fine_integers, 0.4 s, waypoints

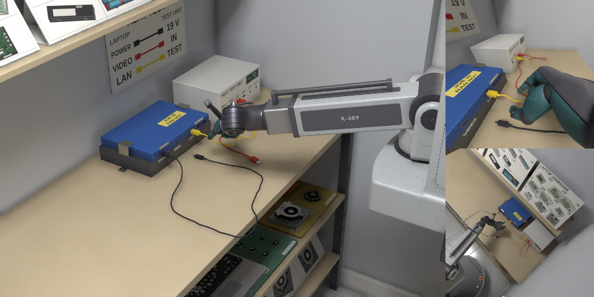R 693 31 89, 67 -2 -74, -2 -100 0, 16, tips 15 23 122, 16 72 123, 6 36 86, -8 31 78, -18 32 70. Base. Camera -300 1497 1074, 47 -72 -51, -84 -54 -2
69262,3053,8868,29229,-249,11225,1578,1451,2305,12168,1559,7154,12306,637,3612,8632,-838,3126,7780,-1839,3179,7039,0,0,0

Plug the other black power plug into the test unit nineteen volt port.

69704,6829,4370,29366,198,11197,1521,1411,2269,12123,1554,7148,12305,640,3613,8601,-842,3090,7715,-1806,3173,7023,-2,1,1
